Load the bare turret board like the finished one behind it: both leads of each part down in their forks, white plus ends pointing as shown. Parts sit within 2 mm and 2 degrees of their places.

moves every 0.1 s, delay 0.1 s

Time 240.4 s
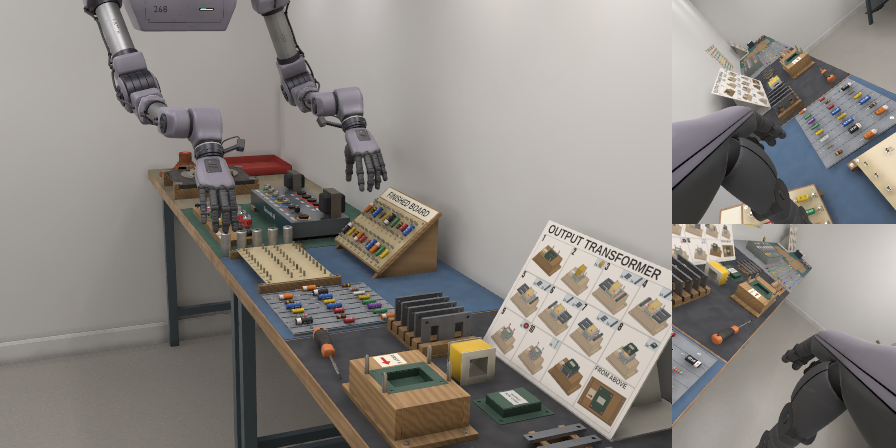C515 R440617681499600499536500407096t515488623i526605624m505606625r484606622l460602603e377557765 L515614769500600500464500593096t515512623i526395624m505394625r484394622l460398603e472564866

hold
B500500495
B501499483
B502499466
B503498450
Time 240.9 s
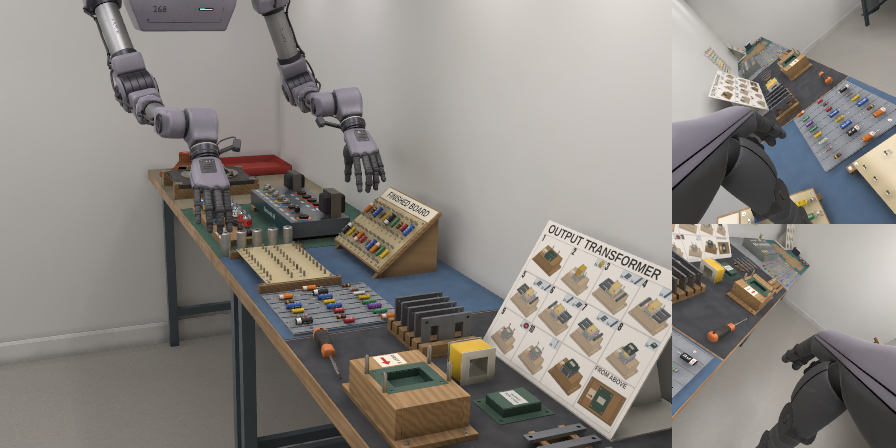C515 R435617680499600499533500406096t515488623i526605624m505606625r484606622l460602603e376557765 L513614765500600500467500594096t515512623i526395624m505394625r484394622l460398603e473564864

B503498438
B503497431
B503497429
B504497430
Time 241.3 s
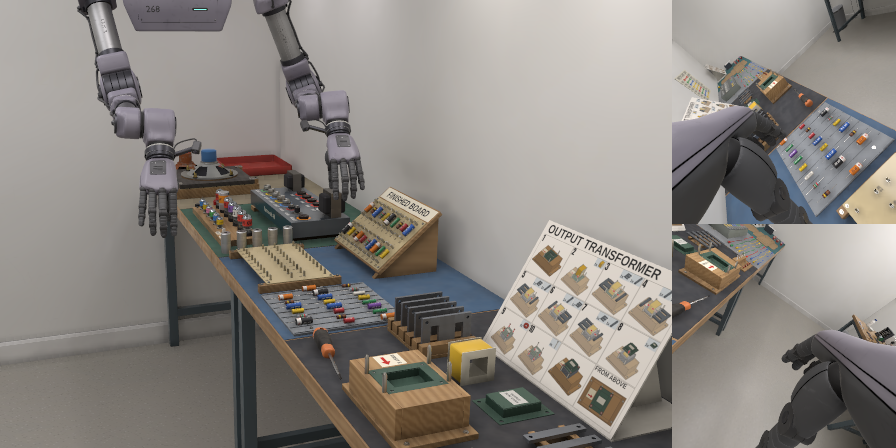C515 R407617673499600500516500401096t515488623i526605624m505606625r484606622l460602603e365557768 L499614743500600500484500599096t515512623i526395624m505394625r484394622l460398603e477564849

B504497437
B503498449
B501499464
B500499482
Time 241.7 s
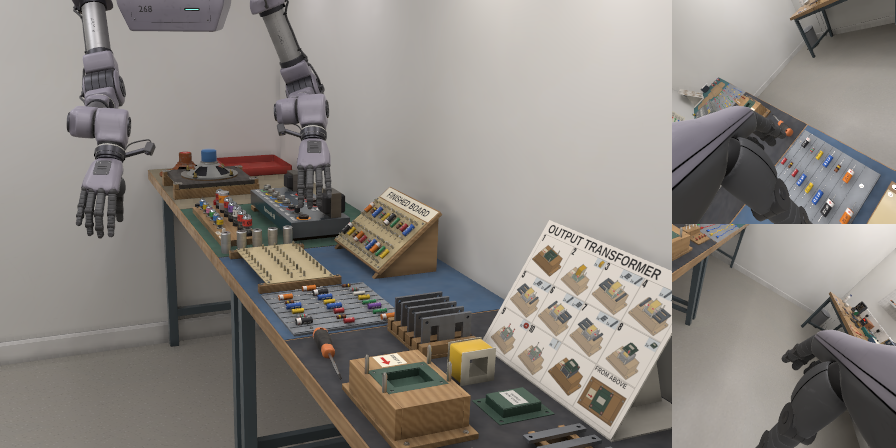C515 R380617671499600500499500400096t515488623i526605624m505606625r484606622l460602603e353557772 L482614725500600500501500600096t515512623i526395624m505394625r484394622l460398603e478564831

hold
hold
hold
hold
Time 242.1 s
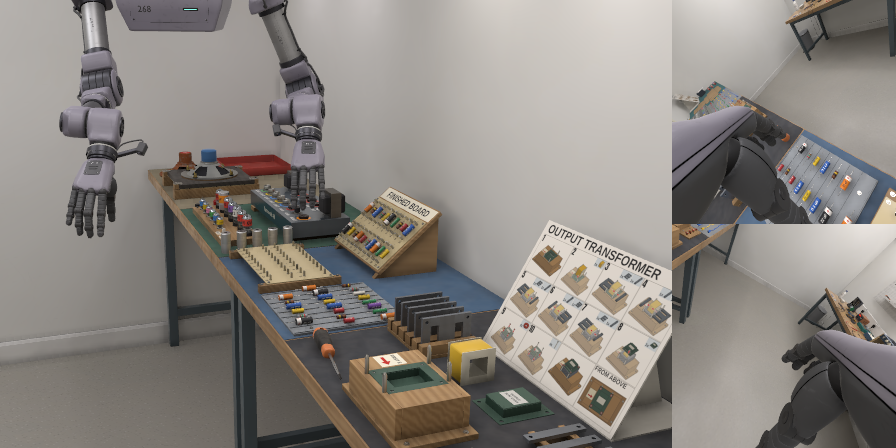C515 R377617671499600500497500400096t515488623i526605624m505606625r484606622l460602603e352557773 L480614723500600500503500600096t515512623i526395624m505394625r484394622l460398603e478564829

hold
R500501500 L500501500
R500505500e500505500 L500504500e500505500
R500511500e500511500 L500511500e500511500
R500518500e500518500 L500518500e500518500
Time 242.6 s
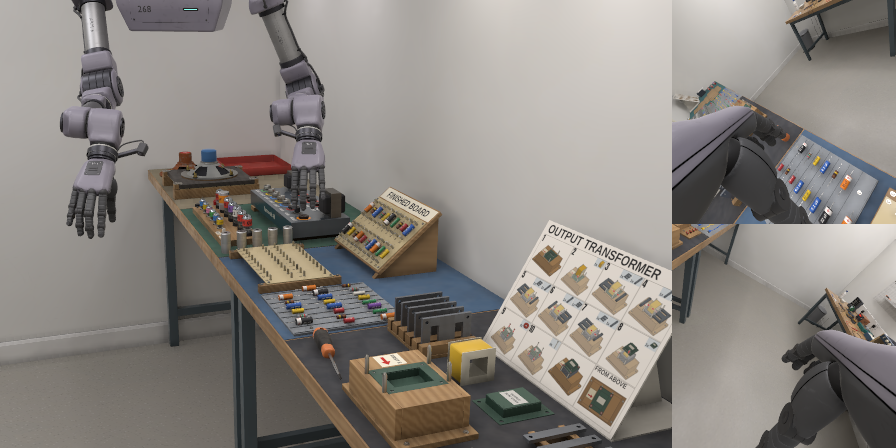C515 R377618671499600500497500400096t515488623i526605624m505606625r484606622l460602603e352557773 L480615723500600500503500600096t515512623i526395624m505394625r484394622l460398603e478565829

R500523500e500521500 L500523500e499521500
R500527500e499522499 L500527500e498523500
R500526500e499522499 L500526500e498523500
R500524500e500522500 L500524500e499523500
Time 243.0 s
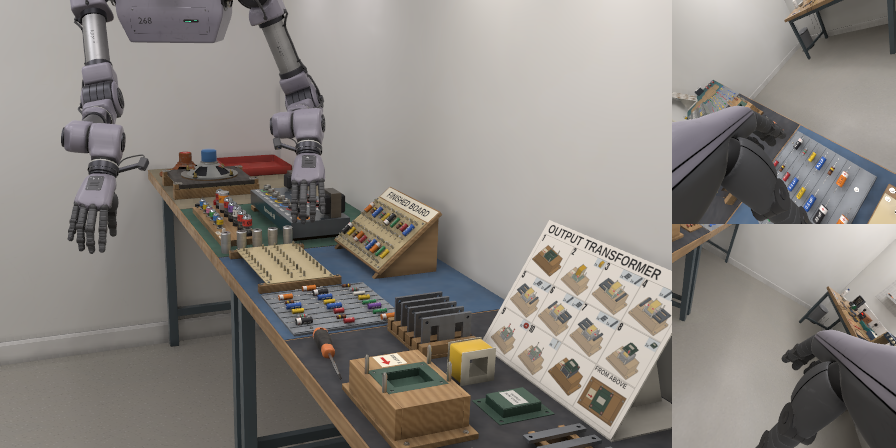C515 R377627671499600500497500400096t515488623i526605624m505606625r484606622l460602603e351565773 L480624723500600500503500600096t515512623i526395624m505394625r484394622l460398603e478573829

R500521500e500522500 L500521500e500522500
R500521500e500522501 L500521500e500522500
R500521500e500522500 L500521500e500522500
R500521500e500522500 L500521500e501522500
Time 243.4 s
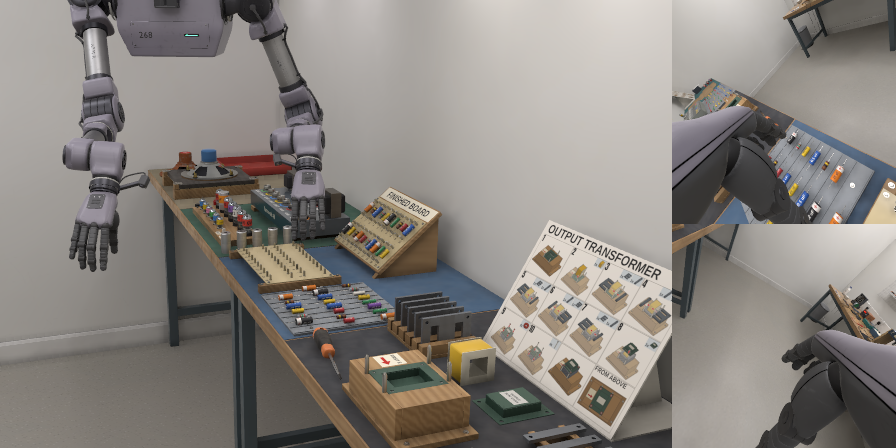C515 R377636671499600500497500400096t515488623i526605624m505606625r484606622l460602603e351575773 L480634723500600500502500600096t515512623i526395624m505394625r484394622l460398603e477582829

R500522500e500522500 L500522500e500522500
R500521500e500522501 L500521500e500521500
R500522500e500522500 L500523500e500522500
R500521500e500522500 L500521500e501521500
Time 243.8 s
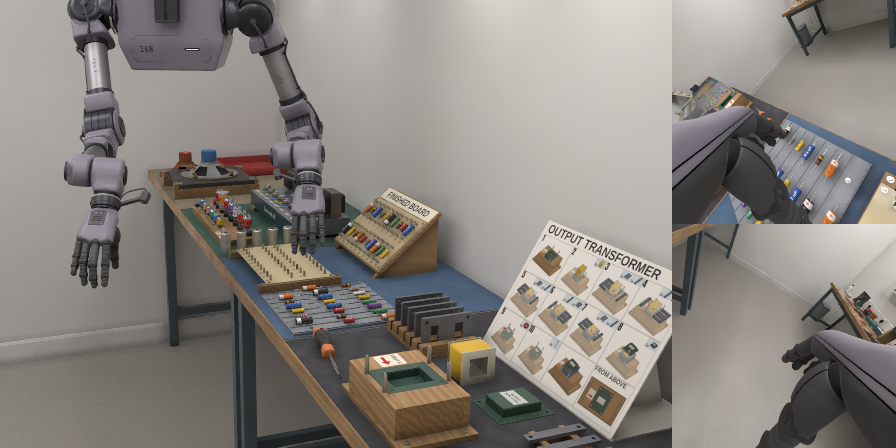C515 R377645671499600500497500400096t515488623i526605624m505606625r484606622l460602603e351584773 L480643723500600500503500600096t515512623i526395624m505394625r484394622l460398603e477591829

R500519500e500523501 L500519500e502521500
R500512500e501520502 L500512500e503517501
R500505500
hold
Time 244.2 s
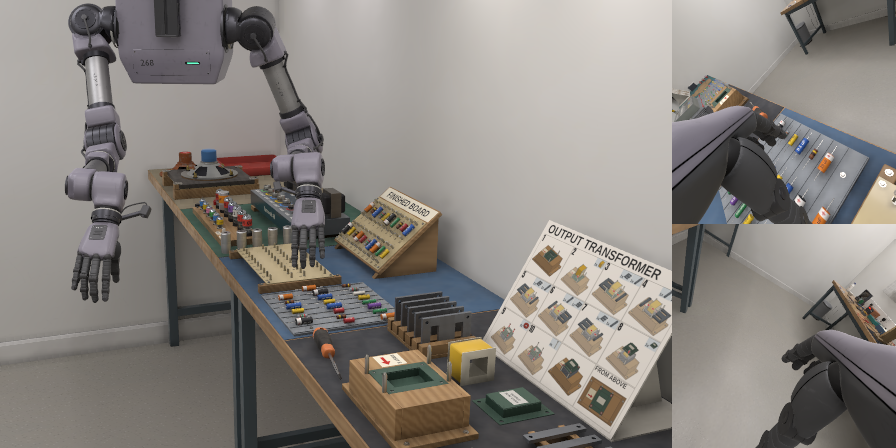C515 R377653671499600500497500400096t515488623i526605624m505606625r484606622l460602603e352593773 L480650723500600500503500600096t515512623i526395624m505394625r484394622l460398603e478600829

hold
hold
hold
hold
Lm500508500r500502500
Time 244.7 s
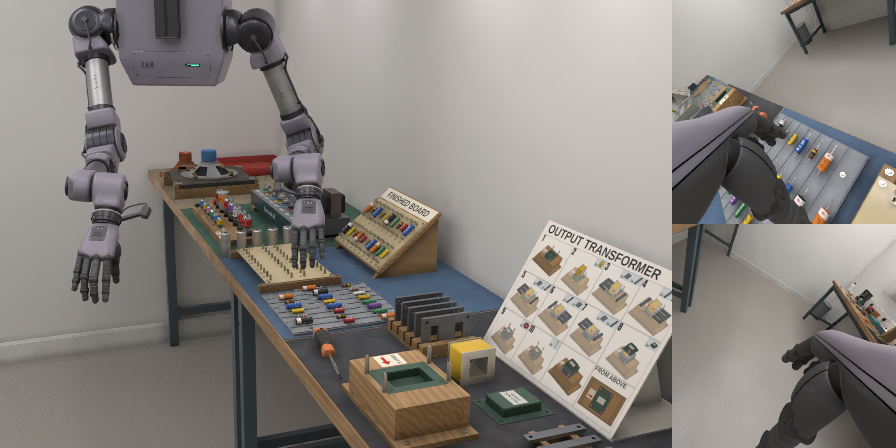C515 R377653671499600500497500400096t515488623i526605624m505606625r484606622l460602603e352593773 L480650723500600500503500600096t515512623i526395624m505394625r484394622l460398603e478600829

Lm500530494r502525500l502510504
Lm500553474r505555484l508539504
Li500501500m500551453r504559458l512561482
Lm500530457r502538446l510551455
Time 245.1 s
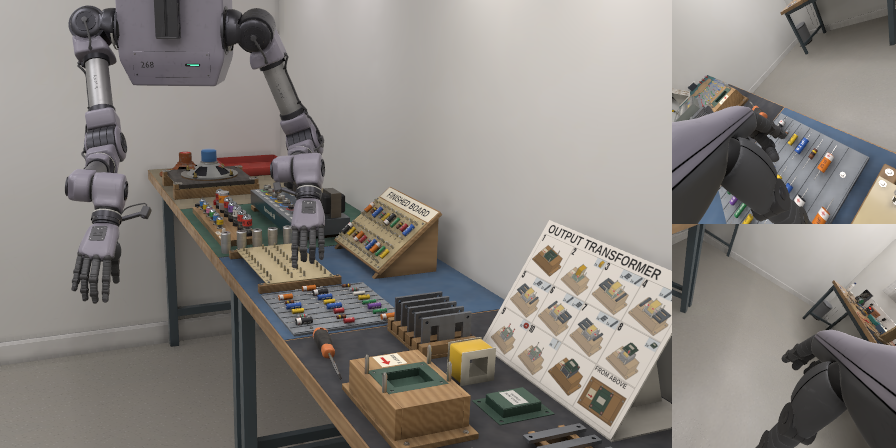C515 R377653671499600500497500400096t515488623i526605624m505606625r484606622l460602603e352593773 L480650723500600500503500600080t515512623i526395624m505438610r488436615l466424609e478600829

Lr500511464l504524457
Lr500502484
Lr500500495l500500493
L500501500500501500500t500498500i499506501m500500499l500500496
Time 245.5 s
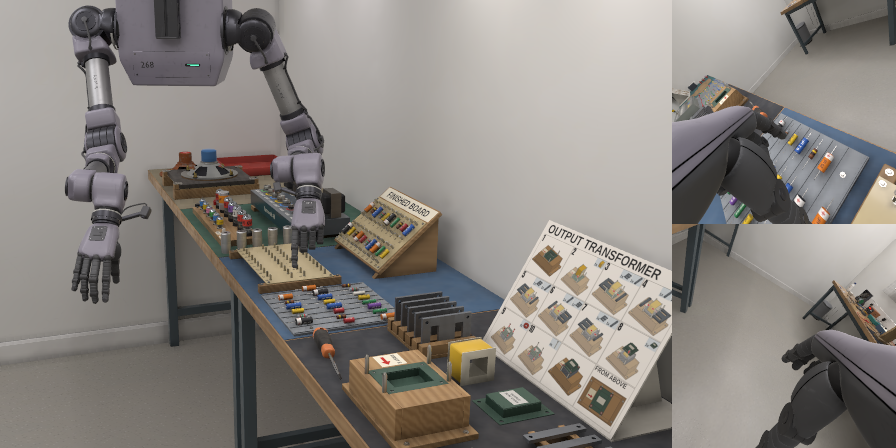C515 R377653671499600500497500400096t515488623i526605624m505606625r484606622l460602603e352593773 L480650723500600500502500600071t515512623i526396624m505456575r489460568l473462563e478600829

L499502499500504500500t500495501i499510501r500500499
L499502498500507500500t500492501i499512501
L498503497500509500500t500490501i499511498
L498503496500511500500t500489500i499510493
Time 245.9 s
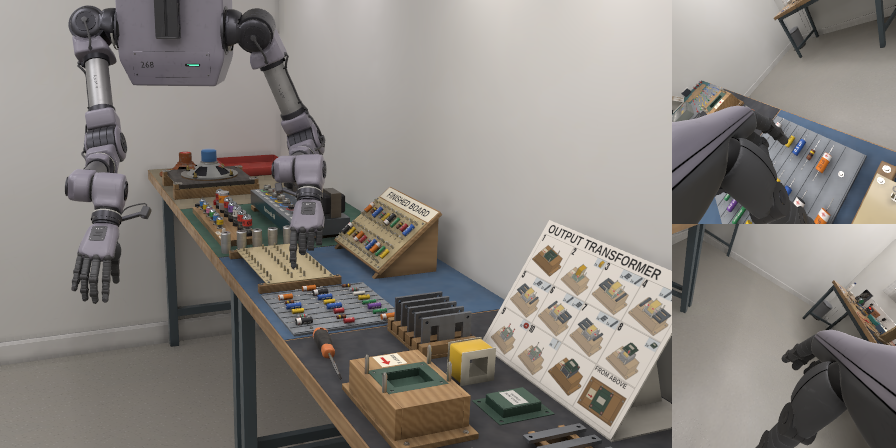C515 R377653671499600500497500400096t515488623i526605624m505606625r484606622l460602603e352593773 L480651723500600500509500600059t515506624i525407626m505456574r489460566l473463560e479600828

L497504496500512500500t500489496i499510489
L496504495500515500500t500489491i499509487
L496505495500517500500t500490487i499509491
L496505495500518500500t500490488i499509495
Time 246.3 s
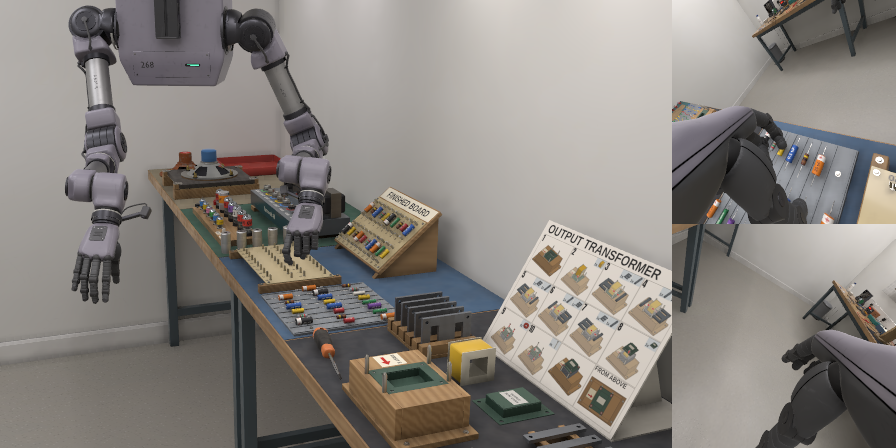C515 R377653671499600500497500400096t515488623i526605624m505606625r484606622l460602603e352593773 L478653721500600500528500596036t515491618i524422612m505456574r489460566l473463560e481599825

L496505494500519501500t500490492i499510498
L496505495500519501500t500490497i499505500
L496505494500519500500i499505500
L496505495500519500500t500496500i500504500
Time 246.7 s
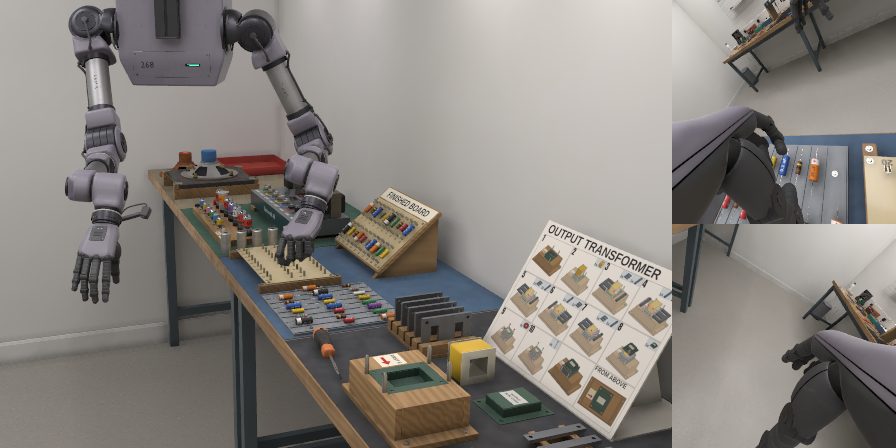C515 R377653671499600500497500400096t515488623i526605624m505606625r484606622l460602603e352593773 L477655719500600500553500585019t515478609i523431610m505456574r489460566l473463560e485598819

L496505495500519500500
L497504495500519500500t500499500
L497503496500519500500t500498500i500501500
L496503496501519501500t500497499
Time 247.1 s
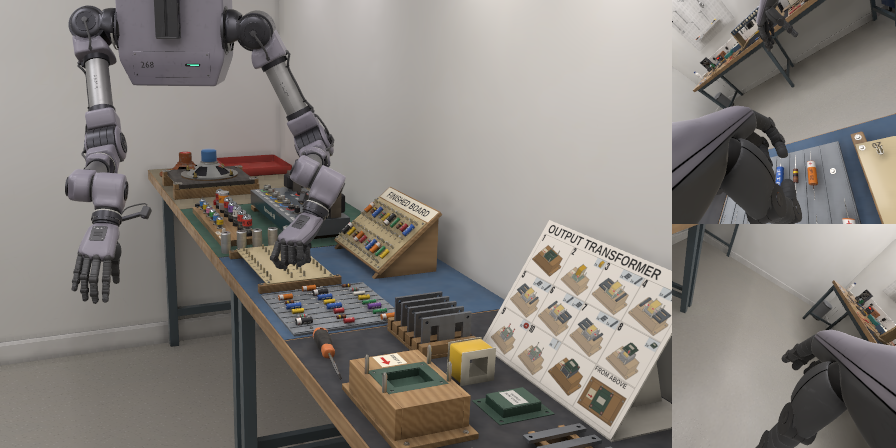C515 R377653671499600500497500400096t515488623i526605624m505606625r484606622l460602603e352593773 L475657717500600500574500567014t516475609i523435609m505456574r489460566l473463560e485598812

L497503496501519500500t500500499i500501500
L497503496500519500500t500497498i499504498m500500499r500500499l500500498
L497503496500519500500t500499500i500500501m500501500r500500499l500500499
L498503497500519500500i500501500
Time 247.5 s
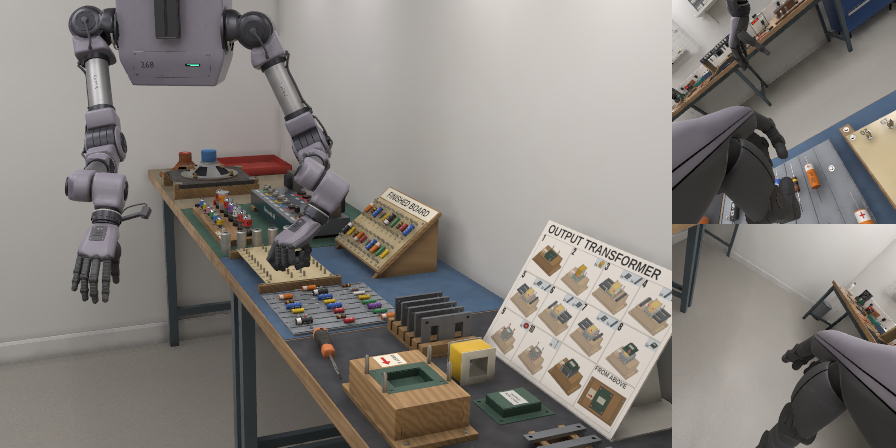C515 R377653671499600500497500400096t515488623i526605624m505606625r484606622l460602603e352593773 L474658715500600500589500545011t516473607i522438609m505456574r489460566l473463559e484598803

L498501497500519500500t500499501i500498501m500500501r500500501l500500501
L498501497500518500500r500500501
L497501497501518500500
L498501497501519500500
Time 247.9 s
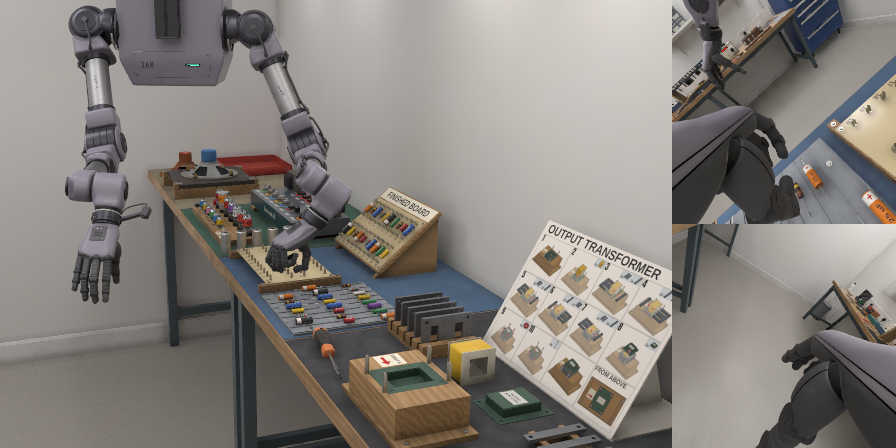C515 R377653671499600500497500400096t515488623i526605624m505606625r484606622l460602603e352593773 L473659714500600500598500519010t516472608i522436610m505457575r489460566l473463560e481597794

L498502498500519500500
L498502498500519500500
L498503498500519499500
R500500500 L498504496500519499500
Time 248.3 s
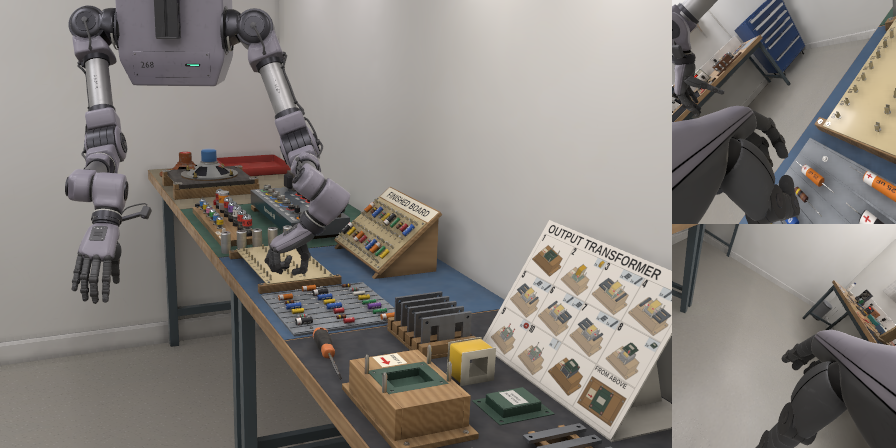C515 R377653671499600500497500400096t515488623i526605624m505606625r484606622l460602603e352593773 L472660713500600500600500491010t516471608i522436610m505456575r489460566l473463560e477596784

L498506496500518500500
L498506497501517500500
L498507497501515500500
L497508497500513500500
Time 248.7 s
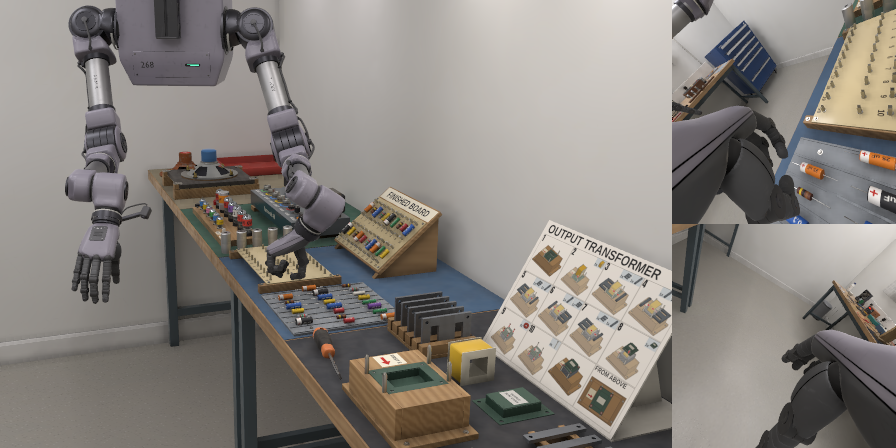C515 R377653671499600500497500400096t515488623i526605624m505606625r484606622l460602603e352593773 L471662712500600500594500467010t516471608i522436610m505456575r489460566l473463560e471593774

L497510497500510500500
L498509498500507499500
L499506498
hold
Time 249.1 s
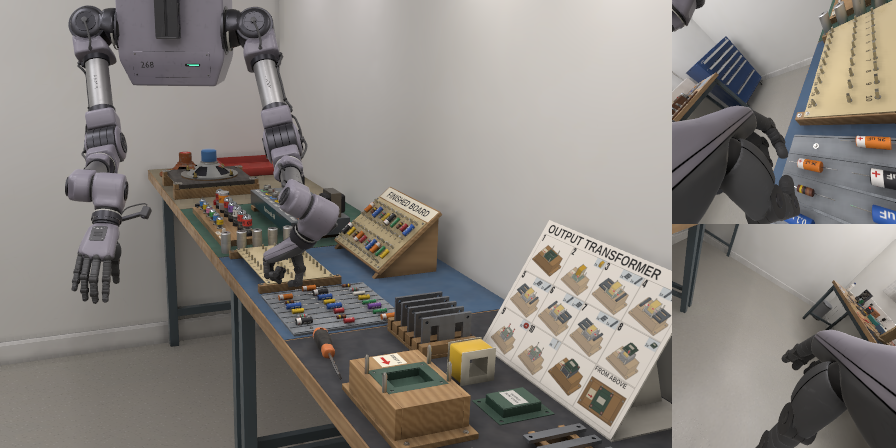C515 R377653671499600500497500400096t515488623i526605624m505606625r484606622l460602603e352593773 L470666710500600500589500454010t516471608i522436610m505456575r489460566l473463560e467590766

hold
hold
L500502503
L500505506
L500509510
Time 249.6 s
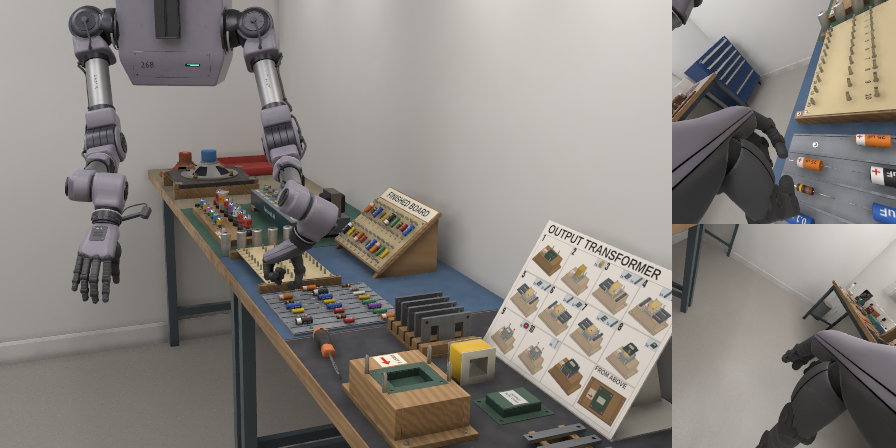C515 R377653671499600500497500400096t515488623i526605624m505606625r484606622l460602603e352593773 L470666711500600500589500455010t516471608i522436610m505456575r489460566l473463560e466590766

L500512512
L500513512
L500513508
L500512504
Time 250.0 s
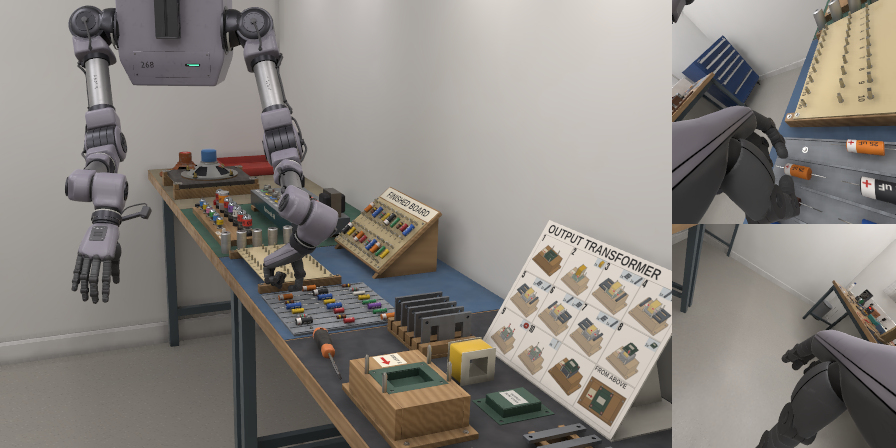C515 R377653671499600500497500400096t515488623i526605624m505606625r484606622l460602603e352593773 L470671715500600500589500455010t516471608i522436610m505456575r489460566l473463560e466592770

L500510501
L500508500
L500506500
hold
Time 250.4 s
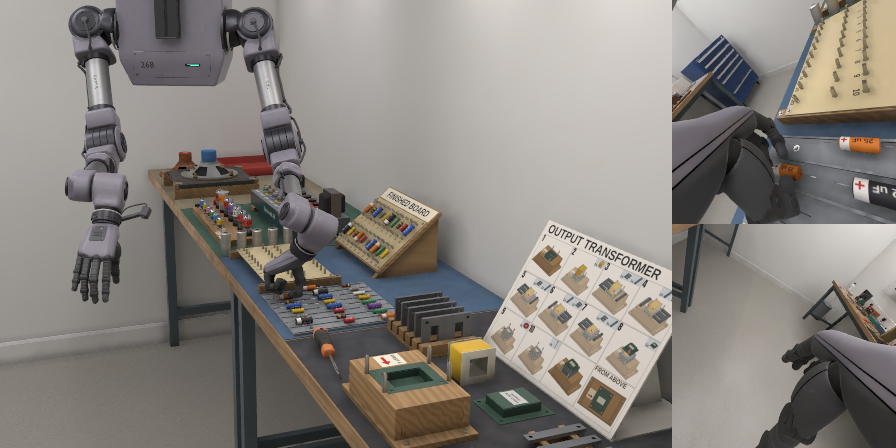C515 R377653671499600500497500400096t515488623i526605624m505606625r484606622l460602603e352593773 L470675716500600500589500455010t516471608i522436610m505456575r489460566l473463560e466591768

hold
hold
hold
Lt500497500i500504500
Lt500495500i500505500
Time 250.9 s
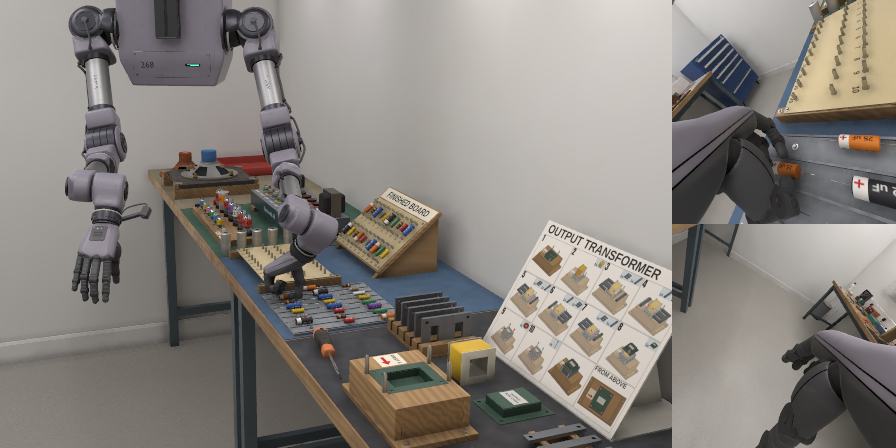C515 R377653671499600500497500400096t515488623i526605624m505606625r484606622l460602603e352593773 L470676716500600500589500455010t516471608i522436610m505456575r489460566l473463560e465591767

Li500505500
Li500505500
Lt500502500i500501500
Lt500500499i500502498m500500498r500500499l500500499
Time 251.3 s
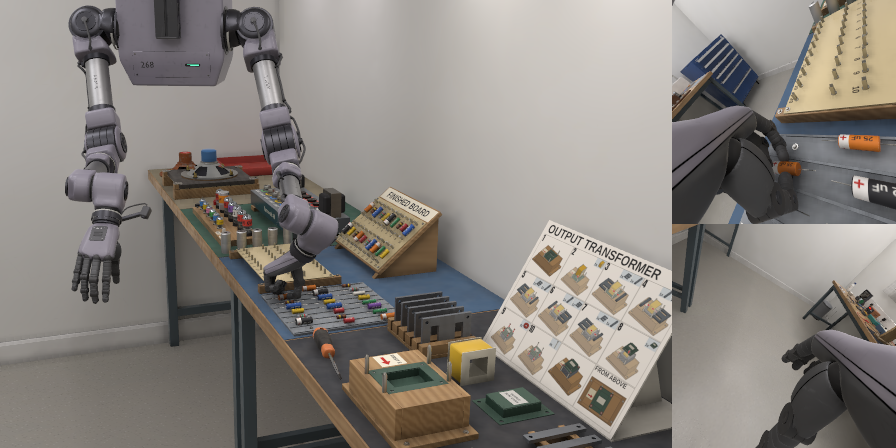C515 R377653671499600500497500400096t515488623i526605624m505606625r484606622l460602603e352593773 L470676716500600500589500455003t516467609i522441610m505456575r489460566l473463560e465591767

L500501500t501496498i500504497m500500497r500500497l500500497
Lt501493497i500507496m500500497
L500498500i500506498m500500497r500500497
L500495500m500500497r500500497l500500498
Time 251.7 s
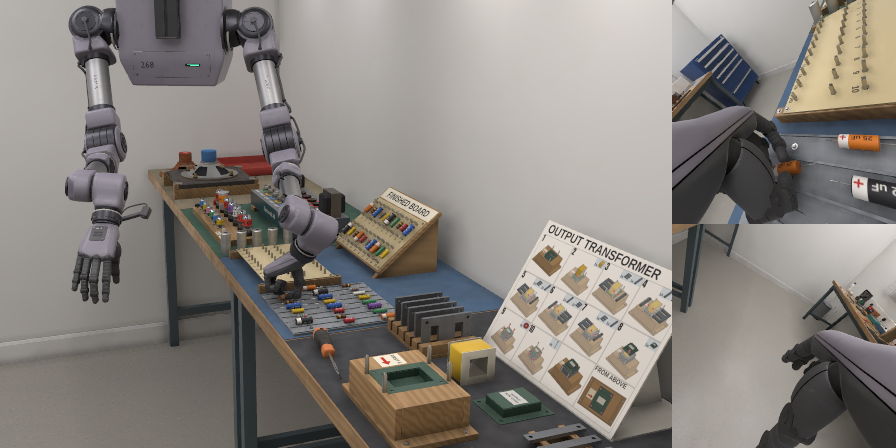C515 R377653671499600500497500400096t515488623i526605624m505606625r484606622l460602603e352593773 L470676716500600500589500455002t516467608i522443608m505456572r489460564l473463557e465590767

L500490500m500500497r500500497l500500498
L500485500t500494498i499506497m500500497r500500497l500500498
L500482502500499500500m500500497r500500497l500500498
L500479505500496501500
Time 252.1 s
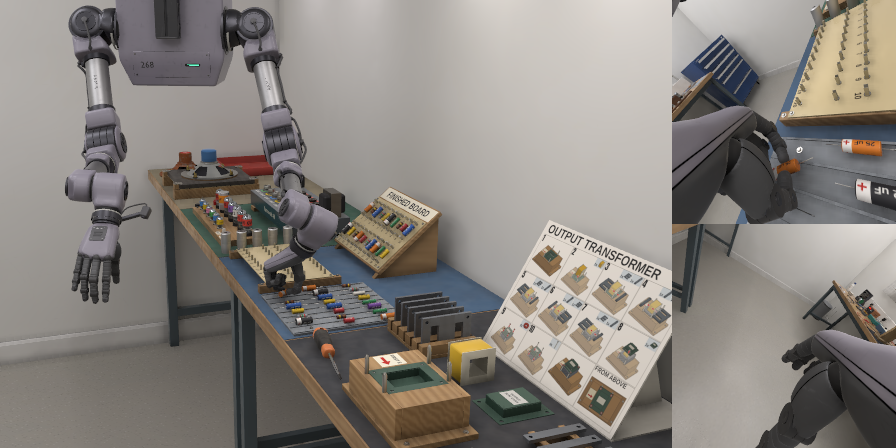C515 R377653671499600500497500400096t515488623i526605624m505606625r484606622l460602603e352593773 L470672716500600500589500455001t516466608i522443609m505456568r489460560l473463555e466592770

L500481509501493501500t501494498i500507497m500500497r500499497l500499498
L501486513501489501500
L500493516501487501500
L500497519502485501500m500499498r500499499l500499499
